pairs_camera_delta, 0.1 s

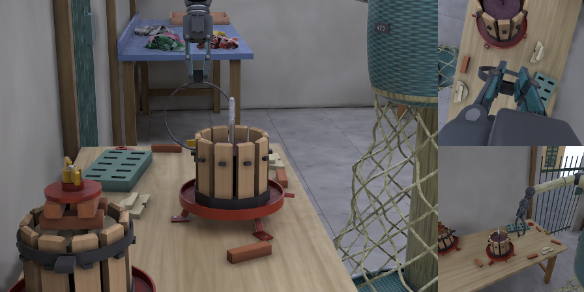R -56 -202 1739, 1 99 -14, -100 0 -2, 27. Base. Camera 1363, 0 -96 -29

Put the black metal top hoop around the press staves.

position x=+26 y=-29 z=-41 rotation rx=-0.2 ry=-0.9 rz=+0.0 grip=-27 | base forward=+0 left=+0 turn_left=+0.0
